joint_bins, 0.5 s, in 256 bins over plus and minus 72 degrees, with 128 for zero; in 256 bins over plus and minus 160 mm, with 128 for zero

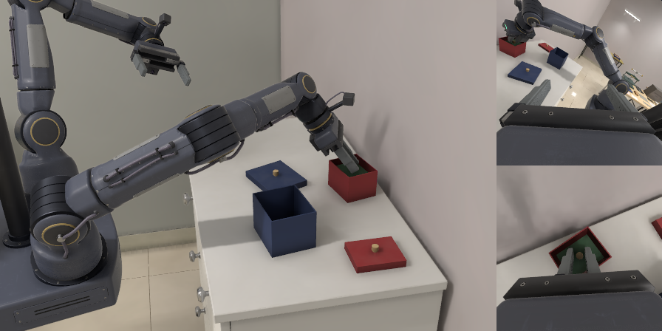R joints 9 59 45 59 90 -72 71, 722 -205 71, 50 -31 -81, -52 -86 1, 22. L joints 10 8 -5 106 54 89 85, 380 132 239, -2 -97 -23, -91 -8 40, 110. Torso joints 524. Base. Camera 50 -1260 757, 32 82 -48, 92 -38 -4

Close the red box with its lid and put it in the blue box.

127 125 129 126 130 125 124 49 128 128 128 128 128 128 128 255 128 128 128 128
